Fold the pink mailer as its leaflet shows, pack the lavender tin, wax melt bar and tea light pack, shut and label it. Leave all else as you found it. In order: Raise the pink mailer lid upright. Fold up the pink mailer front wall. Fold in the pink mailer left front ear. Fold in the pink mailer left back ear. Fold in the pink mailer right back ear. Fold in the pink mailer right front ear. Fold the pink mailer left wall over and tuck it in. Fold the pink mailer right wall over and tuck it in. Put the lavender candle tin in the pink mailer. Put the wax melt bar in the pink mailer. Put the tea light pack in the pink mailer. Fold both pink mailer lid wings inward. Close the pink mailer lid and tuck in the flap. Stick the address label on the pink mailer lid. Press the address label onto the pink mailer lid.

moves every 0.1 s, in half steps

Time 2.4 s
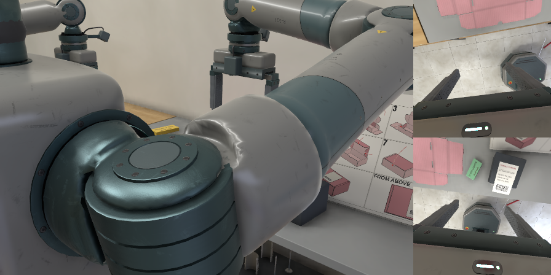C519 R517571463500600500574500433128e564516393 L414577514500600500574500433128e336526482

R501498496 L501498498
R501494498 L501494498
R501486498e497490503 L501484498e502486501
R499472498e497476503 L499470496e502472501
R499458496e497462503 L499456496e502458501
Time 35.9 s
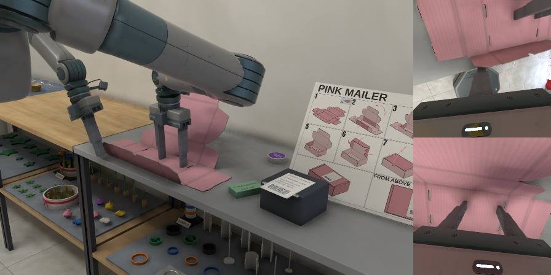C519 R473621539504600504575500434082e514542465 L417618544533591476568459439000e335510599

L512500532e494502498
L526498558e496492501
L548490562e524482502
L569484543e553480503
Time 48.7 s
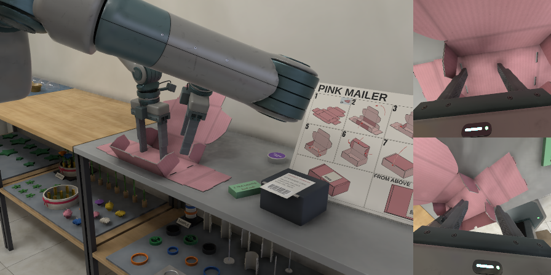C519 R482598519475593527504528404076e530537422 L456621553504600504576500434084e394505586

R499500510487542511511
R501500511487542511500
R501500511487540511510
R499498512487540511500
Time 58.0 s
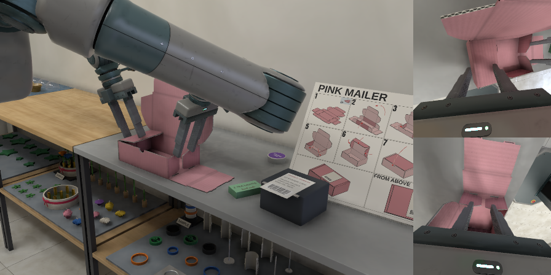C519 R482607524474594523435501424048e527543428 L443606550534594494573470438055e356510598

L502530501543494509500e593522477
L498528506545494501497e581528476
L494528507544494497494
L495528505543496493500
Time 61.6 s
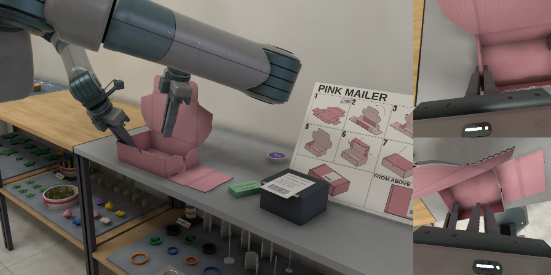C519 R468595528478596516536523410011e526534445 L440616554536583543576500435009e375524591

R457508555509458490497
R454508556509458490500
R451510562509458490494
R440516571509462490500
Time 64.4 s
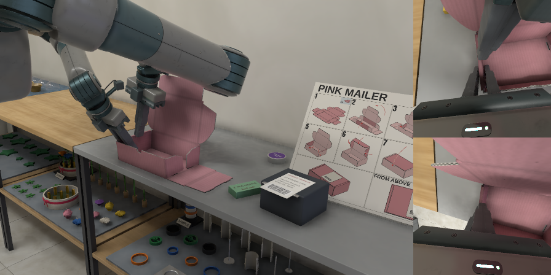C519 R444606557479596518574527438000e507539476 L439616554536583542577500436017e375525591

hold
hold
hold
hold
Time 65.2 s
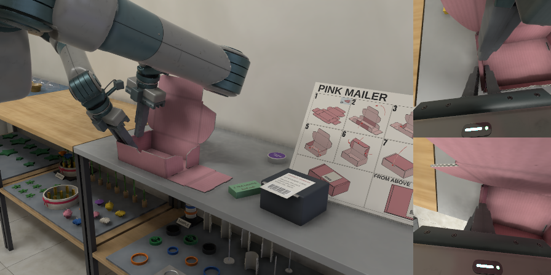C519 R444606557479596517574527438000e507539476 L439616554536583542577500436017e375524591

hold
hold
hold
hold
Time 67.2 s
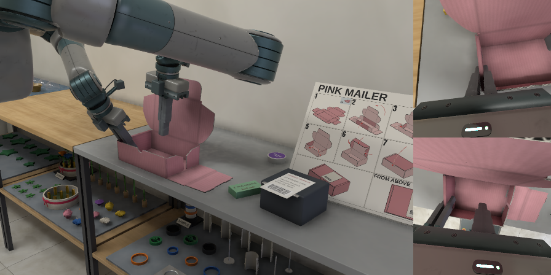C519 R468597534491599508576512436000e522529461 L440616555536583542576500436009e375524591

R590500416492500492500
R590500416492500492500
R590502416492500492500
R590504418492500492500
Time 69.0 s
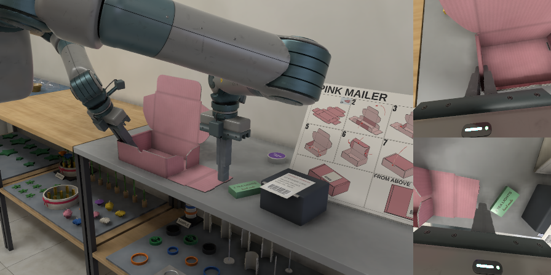C519 R509615497500600500577500436000e533528418 L440616555536583542576500436009e375524591

hold
R496496499
hold
hold
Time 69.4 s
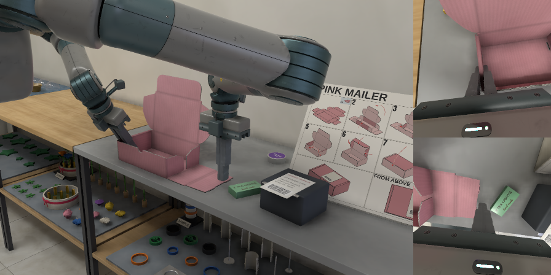C519 R509615497500600500577500436000e533528418 L440616555536583542576500436009e375524591

hold
R498510499
R498522499
R496532499498502499500
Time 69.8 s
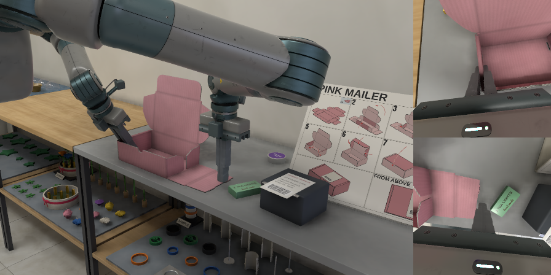C519 R509616497500600500577500436000e533529418 L440616555536583542576500436009e375524591

R496532501
R490522506
R487512509501500502500
R487494509512500511500
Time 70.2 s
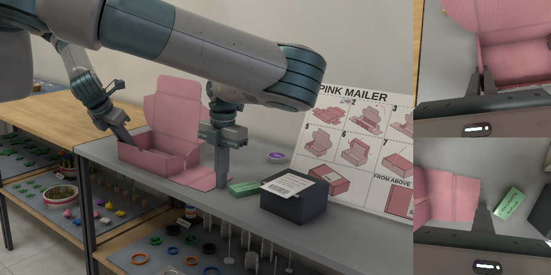C519 R508621498500600499576499435000e532532420 L440616555536583542577500436009e375524591

R493480504521500522500
R493466504530500528500
R492460508536500530500 L499510498
R489458512539502527500
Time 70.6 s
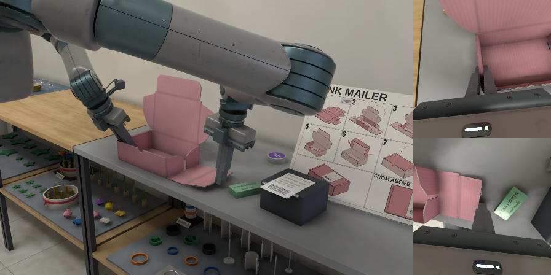C519 R507617498485598515574521436000e533530408 L440616555536583542577500436009e374524591

R486458513539504525500
R486458515540506523500
R483462516538506522500
R478472519533506523500
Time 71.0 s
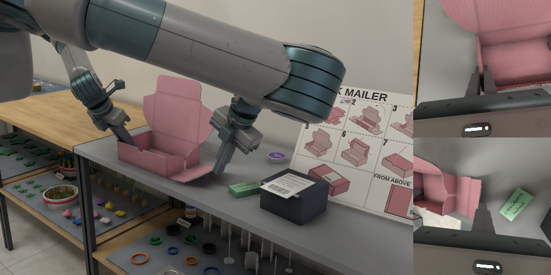C519 R505610501472588537568546442000e531529394 L440616555535583542577500436009e374524591

R476486523529504524500
R474504526524504521500
R474518526516502517500
R473524526e496524515
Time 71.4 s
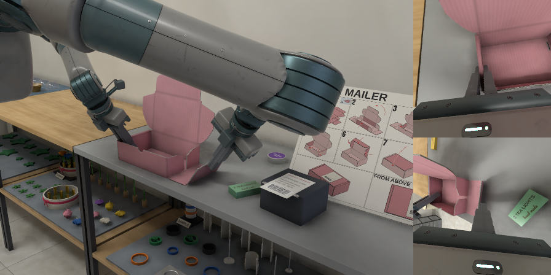C519 R502609504462578550559562449000e529532389 L440616555535583543577500436009e375524591

R470526527e499520527
R469506525502500501500 L499510498501502498500
R470484521
R464466520
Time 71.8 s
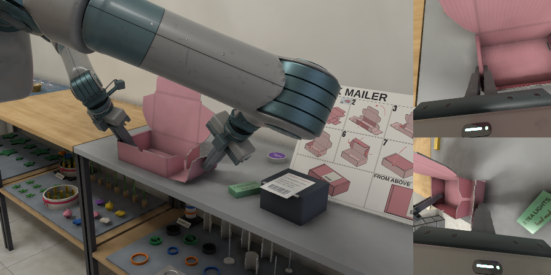C519 R497611508461576552558564450000e529534393 L440616555535583542577500436009e375524591

R460456520
R450460524495500495500
R447472528492500492500
R458484520
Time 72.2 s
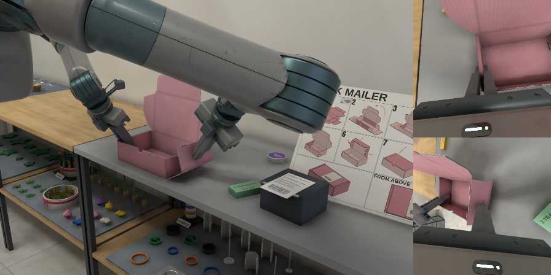C519 R491605512462577551559563449000e531533397 L440616554536583542576500435009e374524591

R477494510
hold
hold
hold
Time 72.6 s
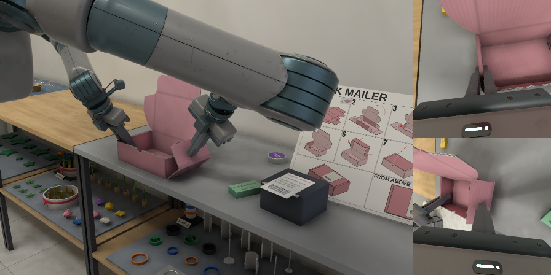C519 R488603514464579550560560448000e531533399 L440616554536583542575500434009e374524591

R495504497498500499540
R492514490501500504540
R487524486502500509531
R478524496502500509500
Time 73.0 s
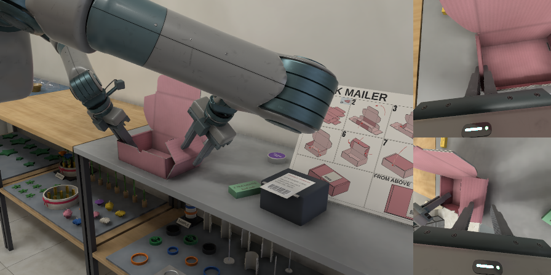C519 R487605513462578550559562448046e530534398 L440616554536583542575500434009e374524591

R470514513499500504500
R468500521493498494500
R467492522485498486500
R466488526479498478500
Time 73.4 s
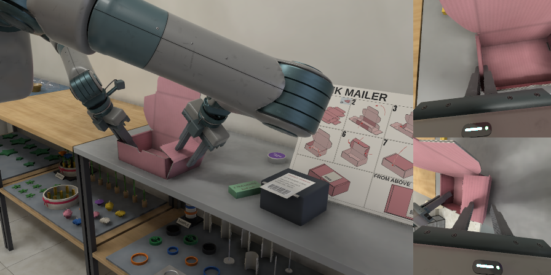C519 R482606515463579548560560447046e530536403 L440616554536583542575500434009e374524591

R463486530474500473505e509492610
R463490532473500470500
R465494532475502469512
R473508526478502465500
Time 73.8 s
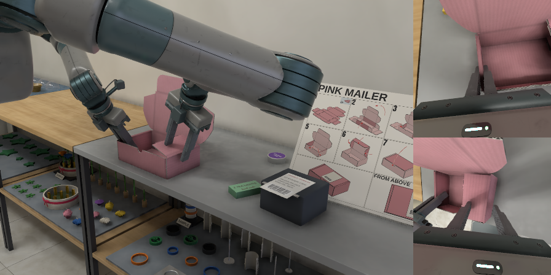C519 R476605521477591535568541439060e531535422 L440616554536583542576500435009e374524591

R481522518483504461497
R491530510488504458500
R498530501492506459494
R501532498500504461500
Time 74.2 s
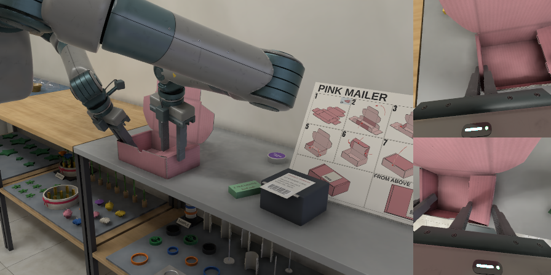C519 R474608522498596527573520435054e527537439 L440616555536583542576500435009e375524591

R499534496506504462496
R500532494510504463500
R499528496512502468497 L498510499501500498510
R502524492510500478500 L498510499501500498504
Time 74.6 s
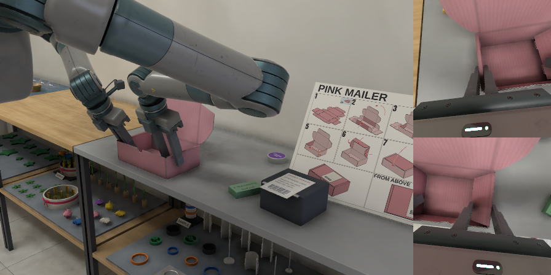C519 R474613522524592531575503433047e522543446 L439617554536584542576500435019e374525591

R504522491508500486491 L500504500502500499505
R509516488504500491500
R509514488504500493492 L499492496500500500500
R510508486 L499458498489502503500
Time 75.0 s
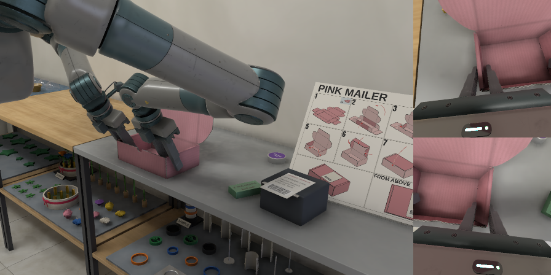C519 R476616521530589535575500434031e521546446 L439617554536583542576500435024e375525591

R509502488501500498490 L500420500480502507500e470416529
R509496490 L502392499471504509500e460380535
R509496490498500499490 L506388491468506510500
R506496491499500498490 L530414473468506512500
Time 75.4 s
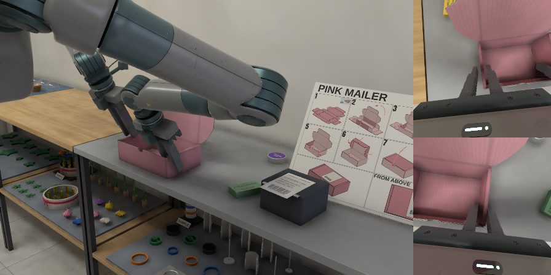C519 R477616519530588536575501434019e522545443 L440602554533590529575494434024e369508596

R503498495497500497491 L560446454466506512500
L585476437466504512500e563474481
R500500500498500499497 L594492432468504510500e574488476
L595500428468504510500e580504469
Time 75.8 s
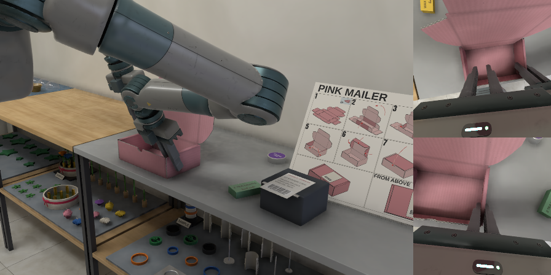C519 R478616519531589535575500434009e522545443 L450595547527596511574487434024e377501594

L593504427468506510490e576512468
L593508429468506510500
L595512430469506508476
L594522434478504507500
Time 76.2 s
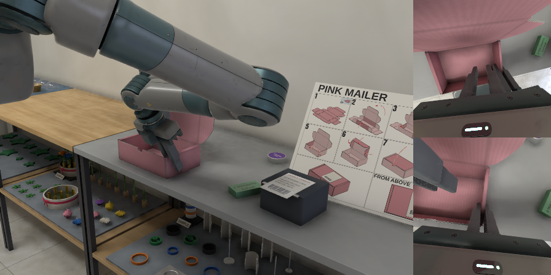C519 R478616518531589535575500434009e522545443 L470597533520597489573478435024e391504587

L586532440487502503500
L559526457
hold
L505504495
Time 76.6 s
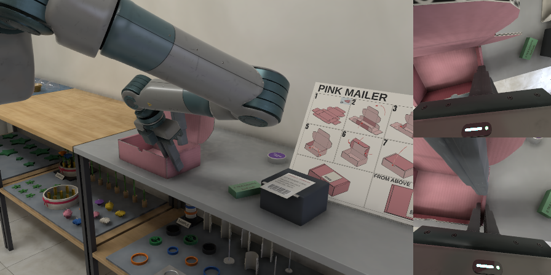C519 R478616518531589535575500434009e522545443 L482601525517597483573476435000e402510580

hold
hold
hold
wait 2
L496498499
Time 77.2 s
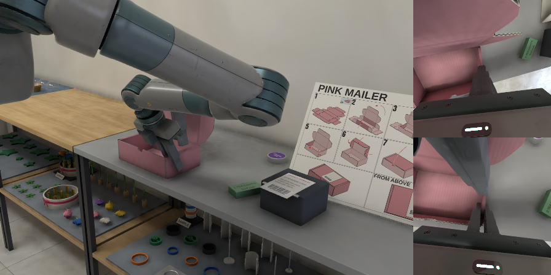C519 R478616519531589535575500434009e522545443 L482601525518597484572475435000e401511580

L494498498e502494499
hold
hold
L497498497
hold
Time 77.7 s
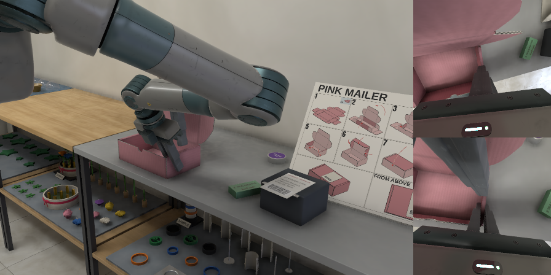C519 R478616519531589535575500434009e522545443 L481601525518597484572475436000e402510580

hold
L498510499
L498522501
L496528501
L495524503
